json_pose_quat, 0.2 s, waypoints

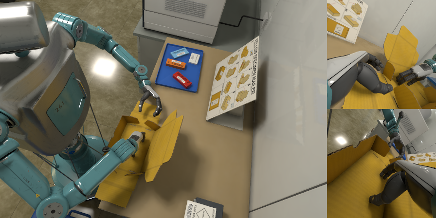R 414 -11 867, 10 0 -99, 9 100 1, 67, tips 15 4 124, 21 86 125, 4 86 125. L 411 163 908, -3 -96 -27, -100 3 -1, 58, tips 15 -10 124, 21 -83 125, 4 -83 125. Base. Camera 570 -396 1843, -8 54 -84, 96 26 7
{"right": {"position": [0.414, -0.011, 0.867], "rotation": [0.052, 0.045, 0.998, 0.004], "gripper": 0.067, "thumb": [0.015, 0.004, 0.124], "index": [0.021, 0.086, 0.125], "middle": [0.004, 0.086, 0.125]}, "left": {"position": [0.411, 0.163, 0.908], "rotation": [0.431, 0.553, -0.575, 0.422], "gripper": 0.058, "thumb": [0.015, -0.010, 0.124], "index": [0.021, -0.083, 0.125], "middle": [0.004, -0.083, 0.125]}, "base": [0.000, 0.000, 0.000]}

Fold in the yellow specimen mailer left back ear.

{"right": {"position": [0.413, -0.015, 0.850], "rotation": [0.048, 0.044, 0.998, 0.005], "gripper": 0.052, "thumb": [0.015, 0.008, 0.125], "middle": [0.004, 0.086, 0.126]}, "left": {"position": [0.404, 0.154, 0.936], "rotation": [0.430, 0.528, -0.578, 0.450], "gripper": 0.082, "thumb": [0.015, 0.005, 0.124], "index": [0.021, -0.097, 0.125], "middle": [0.004, -0.098, 0.125]}}
